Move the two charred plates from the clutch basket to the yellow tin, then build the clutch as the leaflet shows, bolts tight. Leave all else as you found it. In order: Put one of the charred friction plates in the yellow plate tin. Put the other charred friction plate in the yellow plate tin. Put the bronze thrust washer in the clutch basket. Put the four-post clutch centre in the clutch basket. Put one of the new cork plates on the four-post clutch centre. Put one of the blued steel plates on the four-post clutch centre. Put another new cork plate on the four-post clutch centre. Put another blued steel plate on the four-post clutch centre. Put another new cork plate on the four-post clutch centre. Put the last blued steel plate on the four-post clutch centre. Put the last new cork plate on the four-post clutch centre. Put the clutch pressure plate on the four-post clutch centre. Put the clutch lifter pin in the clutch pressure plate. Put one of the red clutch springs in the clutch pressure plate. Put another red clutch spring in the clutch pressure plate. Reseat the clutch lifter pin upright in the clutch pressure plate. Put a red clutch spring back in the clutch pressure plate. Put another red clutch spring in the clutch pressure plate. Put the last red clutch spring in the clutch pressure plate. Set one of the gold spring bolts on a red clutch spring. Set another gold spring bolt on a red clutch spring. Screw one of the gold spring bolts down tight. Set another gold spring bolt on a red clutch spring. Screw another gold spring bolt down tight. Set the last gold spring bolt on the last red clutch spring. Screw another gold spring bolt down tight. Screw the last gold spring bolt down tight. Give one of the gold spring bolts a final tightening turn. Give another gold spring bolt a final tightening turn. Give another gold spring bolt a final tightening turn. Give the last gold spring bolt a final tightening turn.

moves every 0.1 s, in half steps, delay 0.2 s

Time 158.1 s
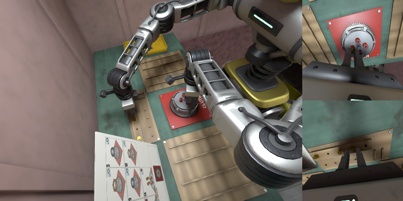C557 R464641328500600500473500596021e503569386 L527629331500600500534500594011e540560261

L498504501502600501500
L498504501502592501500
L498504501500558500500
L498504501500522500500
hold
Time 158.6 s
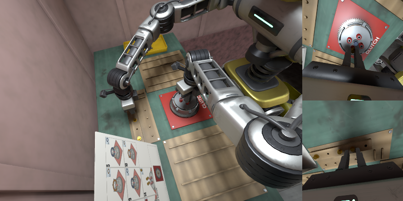C557 R464641328500600500473500596021e503568386 L527629331500600500591500541011e540558262

hold
R498510499 L498504501500500500510
R496520501500498500500 L498504501500492500507
R498520501 L498504501500454500500
R498512499 L500500500500412500500
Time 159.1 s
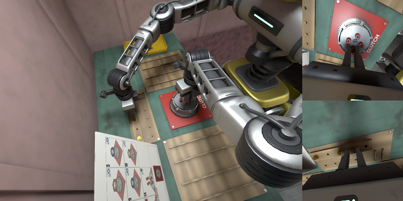C557 R463643328500600500473500596021e503570385 L527629331500600500591500541018e540558262

R500506500 L500498500499392502500
R500504500500500500479 L500500500500390500500
L500500500500390500500
L500500500500390500500e500500500
L500500500500390500500
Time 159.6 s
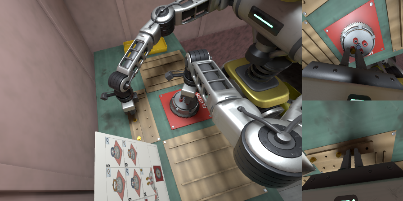C557 R463645328500600500472500596011e504571385 L527629331500600500511500599018e540561261

R500496500 L500500500500390500500
R500480500 L500500500500390500500
R502462501 L500500500500390500500
R507442510500496500500 L500500500500390500500
R515430521500490500500 L500500500500390500500
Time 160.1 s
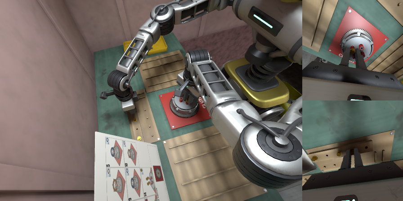C557 R463640328500600500473500596011e503568386 L527629331500600500427500568018e540562261

R531438544500478500500e480448571 L500500500500390500500
R548454565501468498500 L500500500500390500500
R556472576501464498500 L500500500499390502500
R557486578501462498500 L502500501500390500500
R557496578501462498500 L500500500500390500500
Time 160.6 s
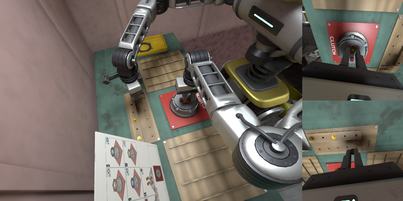C557 R473626341499600500452500588011e499557407 L527629331500600500404500472018e541566261

R557500578501462498500 L500500500500388500500
R557504578501460498500 L499500502500388500500e500506500
R557508578501460498500 L500500500500390500500
R557510578501462498500 L500498500500390500500
R556512576500462500500e531496575 L500498500500390500500
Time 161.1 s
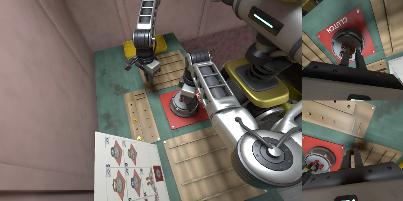C557 R489626363500600500424500565011e503555432 L527629331500600500476500403018e541569260

R551512570502464501500 L500500500500390500500
R545512562502470501500 L500502500500394500500
R533510545501478498500 L500502500501408498500
R522506527501486498500 L500500500501428498500
R509504513 L500500500500458500500
